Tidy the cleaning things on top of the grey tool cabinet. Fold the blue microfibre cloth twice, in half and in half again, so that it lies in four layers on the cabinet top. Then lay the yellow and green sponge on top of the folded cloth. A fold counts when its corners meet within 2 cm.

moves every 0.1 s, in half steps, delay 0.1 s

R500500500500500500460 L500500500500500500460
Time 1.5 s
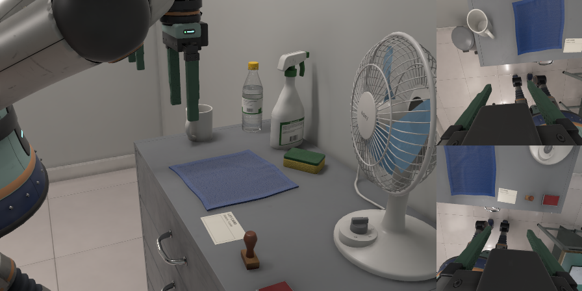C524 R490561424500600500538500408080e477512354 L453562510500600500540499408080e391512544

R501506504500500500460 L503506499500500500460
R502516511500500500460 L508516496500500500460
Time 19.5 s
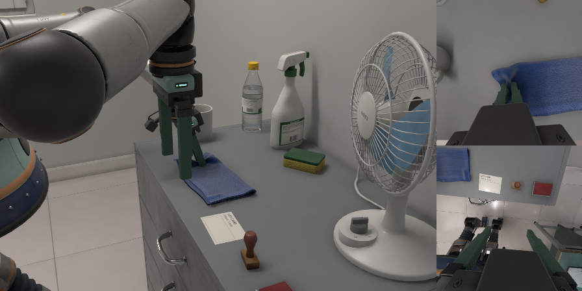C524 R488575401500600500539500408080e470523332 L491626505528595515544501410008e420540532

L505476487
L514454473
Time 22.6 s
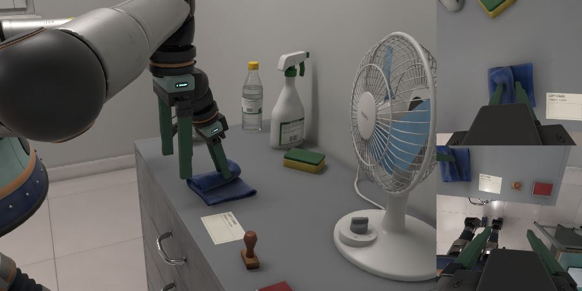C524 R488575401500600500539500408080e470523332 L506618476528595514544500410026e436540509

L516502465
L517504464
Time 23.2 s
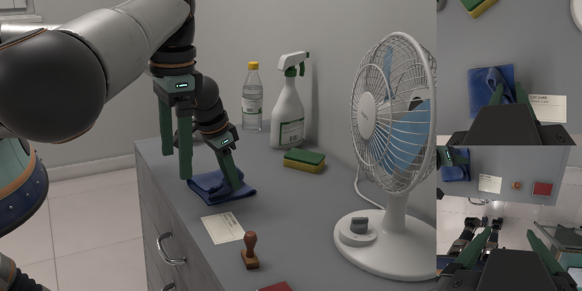C524 R488575401500600500539500408080e470523332 L512620464528595514544500410026e440543496

L503460491
L502450494
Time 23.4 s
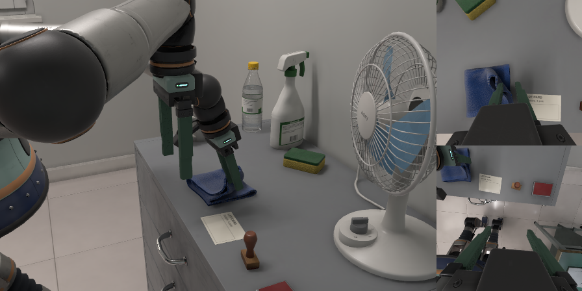C524 R488575401500600500539500408080e470523332 L513617462528595514544501410026e440543494

L502452494
L501472496
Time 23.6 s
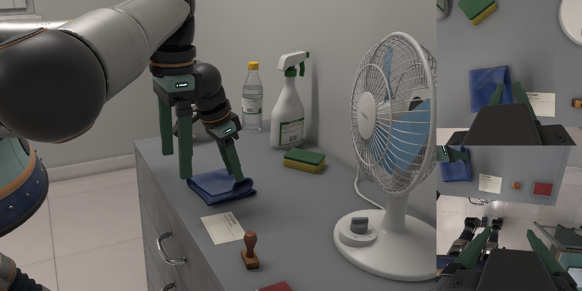C524 R488575401500600500539500408080e470523332 L513611462528595514544500410026e440540494

hold
L500500500
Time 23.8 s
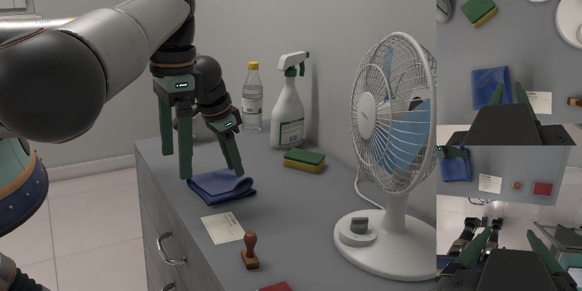C524 R488575401500600500539500408080e470523332 L513609461528595514544500410026e440538494

hold
L502500501498498499540
L504494506497494497540
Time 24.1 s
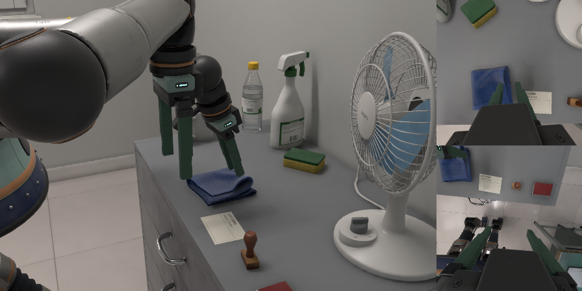C524 R488575401500600500539500408080e470523332 L513609461528595514544500410027e440538494

L506488513492486493540
L514478522486474487539
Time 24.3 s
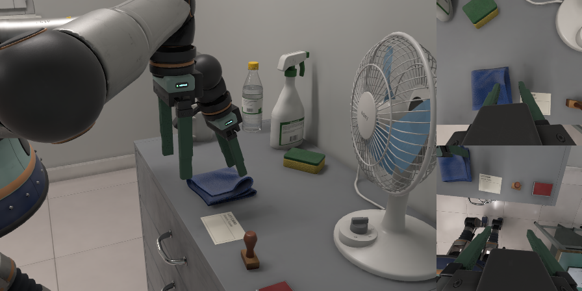C524 R488575401500600500539500408080e470523332 L514608462529595513547498412045e440538494

L520468533479462480500
L525460538472452476500e484480552
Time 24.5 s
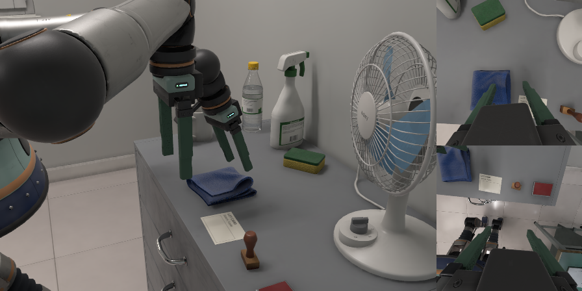C524 R488575401500600500539500408080e470523332 L515605465533594511557489418063e439537498

L527456545467446474500e478476558
L527458545465446473500
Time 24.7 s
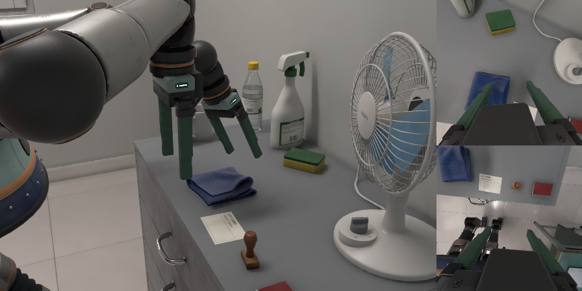C524 R488575401500600500539500408080e470523332 L518601469541591507569474433080e437535504

L528460546461446474500
L528462546457448477500
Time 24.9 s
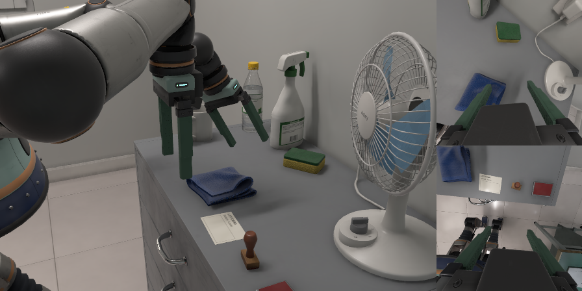C524 R488575401500600500539500408080e470523332 L521596474549587504578459452080e435533510

L528464548455448478500
L527466545453450477500
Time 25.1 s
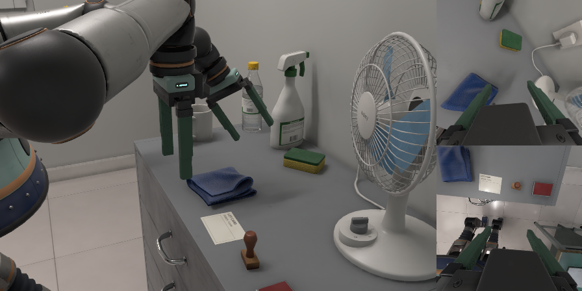C524 R488575401500600500539500408080e470523332 L524592480556583500581446477080e432533516

L527468545450452478500
L526472547448454480500e474512539
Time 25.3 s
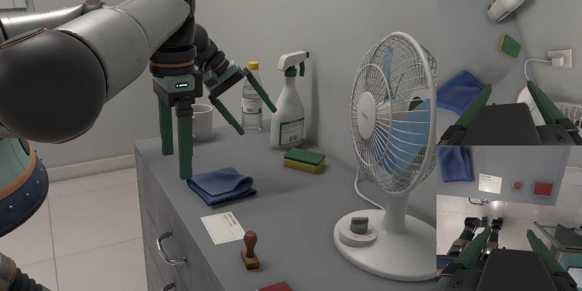C524 R488575401500600500539500408080e470523332 L527588484563577496577437502080e429535521

L528474548447456482500
L527476545445460483500
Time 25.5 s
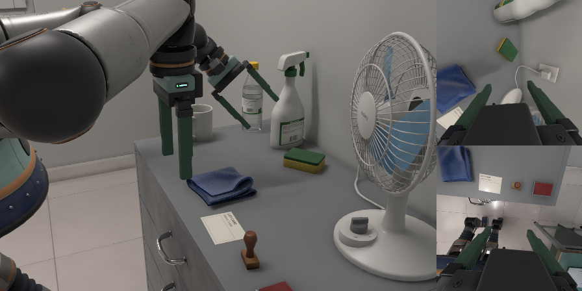C524 R488575401500600500539500408080e470523332 L530585490570571493570434528080e426536526

L526478547442460484500
L526482547441462486500
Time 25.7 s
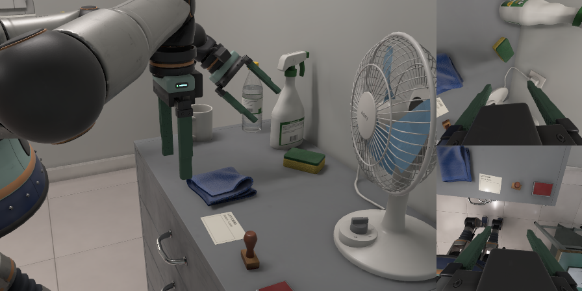C524 R488575401500600500539500408080e470523332 L533582495575565489560439552080e423539529

L526484547439466485500
L525486545437470487500
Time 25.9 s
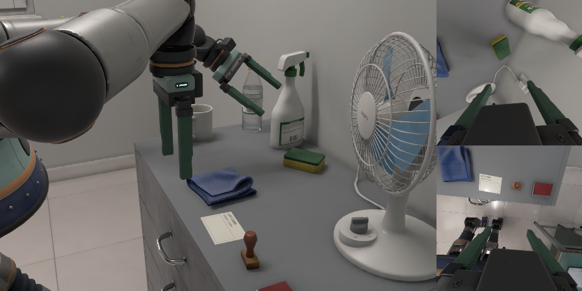C524 R488575401500600500539500408080e470523332 L536580500581558486548451573080e421543531

L523488542438472489500e484574503
L520492541444476491500e489580494
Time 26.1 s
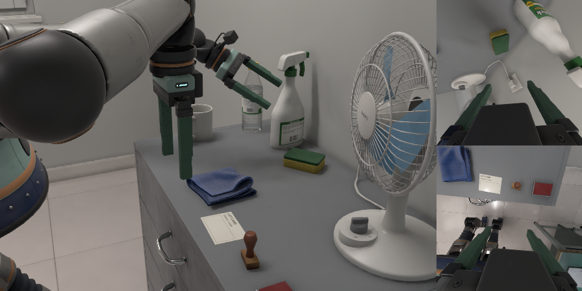C524 R488575401500600500539500408080e470523332 L538578505585549482537468587080e419548533

L517498538449480493500e493564489
L514496526464486494500
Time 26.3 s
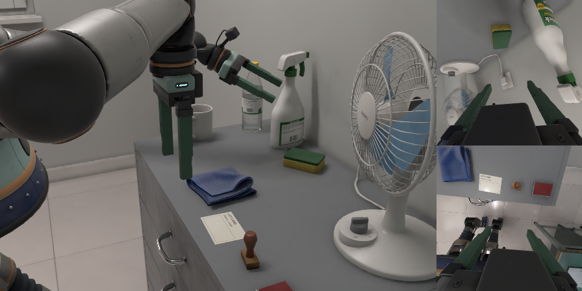C524 R488575401500600500539500408080e470523332 L540577509588543480528487595080e418557533

L508498513478492497500
L504500506490496499500
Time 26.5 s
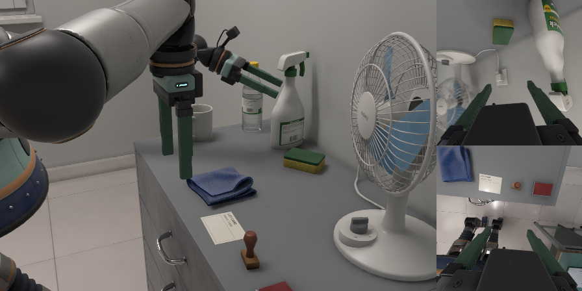C524 R488575401500600500539500408080e470523332 L542577512590539479524498597080e417561532

hold
hold
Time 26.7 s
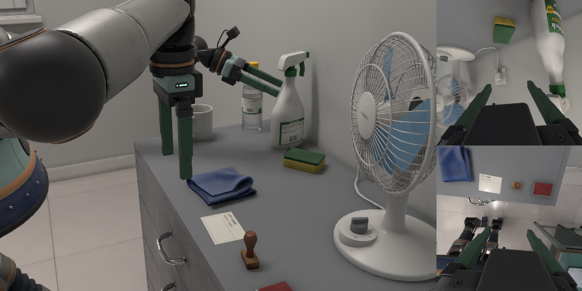C524 R488575401500600500539500408080e470523332 L542577512590538479522501597080e417562531

hold
R500504500 L501502498
R500512500e500512500 L500510500e500514500
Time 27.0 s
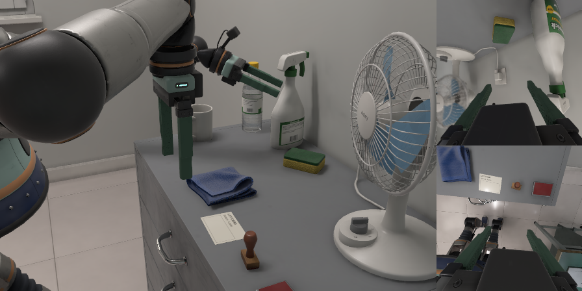C524 R488575401500600500539500408080e470523332 L542577512590538479522501597080e417562531

R500524500e500526500 L500524500e500528500
R500534500e500536500 L500536500e500538500
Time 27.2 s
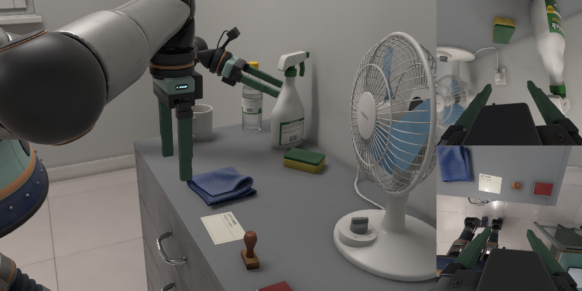C524 R488576401500600500539500408080e470524332 L542578512590538479522500597080e418563531

R500544500e500542500 L500544500e498542499
R500554500e501546498 L500554500e498548499
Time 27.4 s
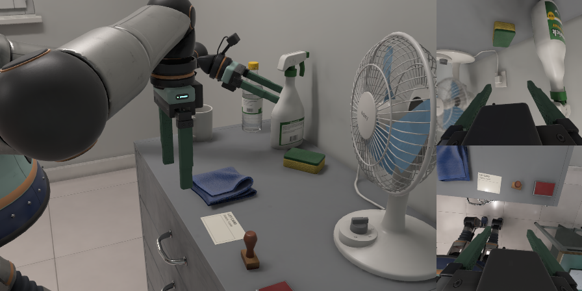C524 R488580401500600500539500408080e470528332 L542582512590538479522500597080e418567531

R500554500e501548498 L500554500e498548499
R500544500e500544500 L500546500e500544500
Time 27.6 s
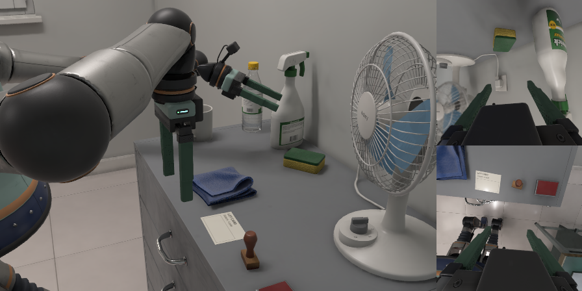C524 R488586401500600500539500408080e471533332 L542588512590538479522500597080e417572531

R500538500e500542500 L500540500e500542500
R500540500e500542500 L500540500e500542500
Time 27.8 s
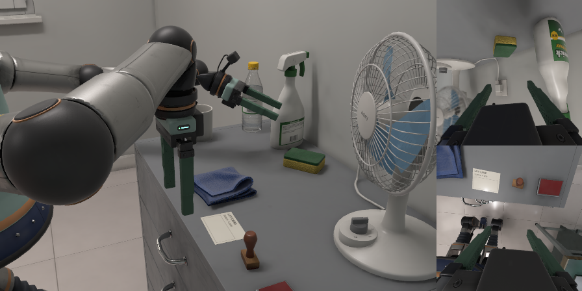C524 R488591401500600500539500408080e471538332 L542593512590538479523500597080e417577531

R500540500e500542500 L500540500e500542500
R500544500e500542500 L500544500e500542500
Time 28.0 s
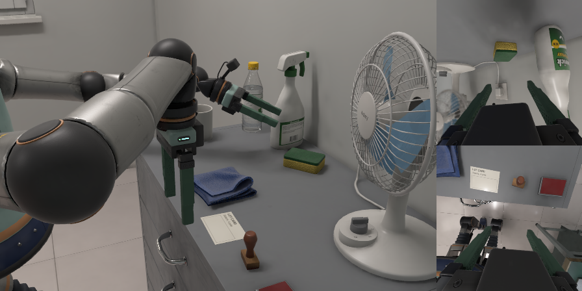C524 R488596401500600500539500408080e471543332 L542598512590538479522500597080e417582531

R500542500e500542500 L500542500e500542500
R500542500e500542500 L500542500e500542500
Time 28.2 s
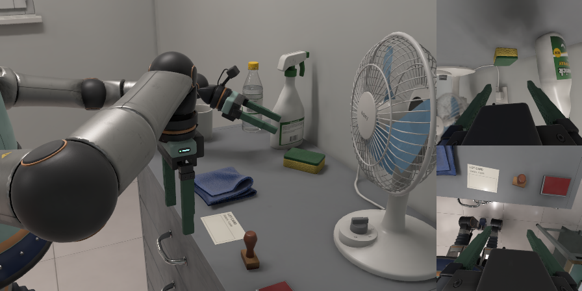C524 R488601401500600500539500408080e471548332 L542602512590538479523500597080e417587531

R500540500e500540500 L500540500e500540500
R500538500e500540500 L500540500e500540500
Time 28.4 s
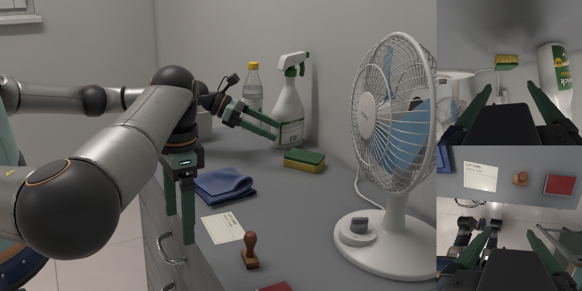C524 R488605401500600500539500408080e471552332 L542607512590538479522500597080e417591531

R500538500e500540500 L500538500e500540500
R500536500e500538500 L500534500e499538502
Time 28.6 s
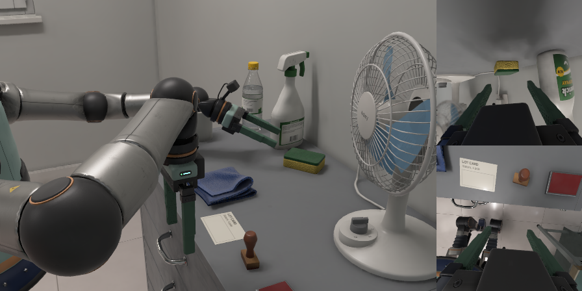C524 R488610401500600500539500408080e471557332 L542611512590538479523500597080e417596531

R500524500e499530502 L500524500e499530502
R500510500e500518500 L500510500
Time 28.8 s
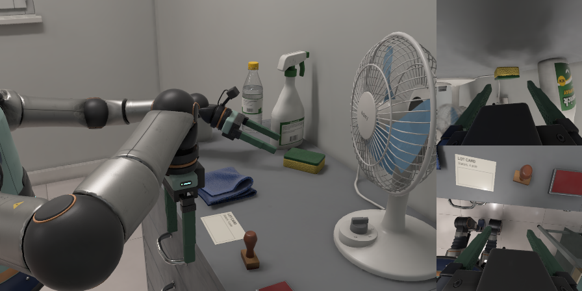C524 R488614401500600500539500408080e471561332 L542615512590538479523500597080e417600531

Re500504500
hold
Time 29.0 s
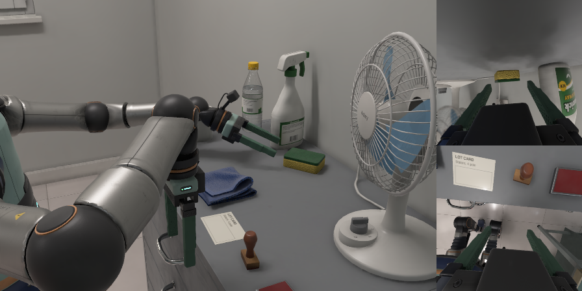C524 R488615401500600500539500408080e471563332 L542617512590538479523500597080e418602531

hold
L505508498
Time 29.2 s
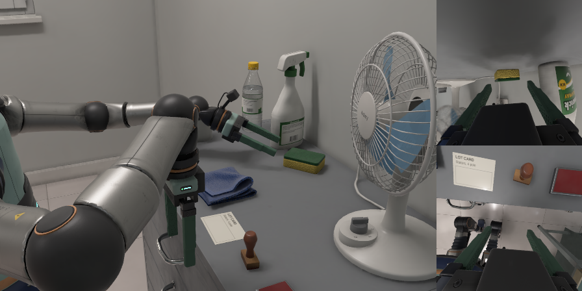C524 R488615401500600500539500408080e470563332 L542616512590538479523500597080e418602531

L515512495500502500500
L525520490500504500500
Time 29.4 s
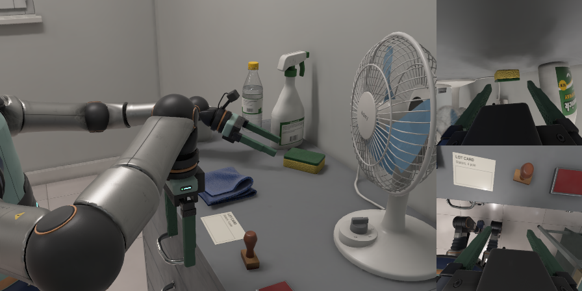C524 R488615401500600500539500408080e471563332 L542617512590538479522500597080e418602531

L534524487500506500500
L536524487
